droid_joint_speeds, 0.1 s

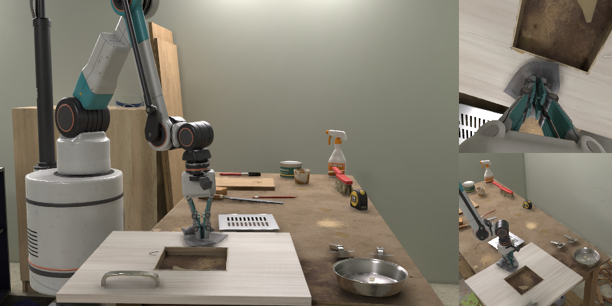R joints 75 36 162 2 87 -130, 165 -459 45, 5 -4 -100, -82 57 -7, 7. Torso joints 54. Camera -566 -1511 414, 61 78 -13, 79 -61 0

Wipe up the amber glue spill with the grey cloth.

[-0.01, 0.01, -0.02, 0.00, 0.00, 0.01, 0.94, 0.000]
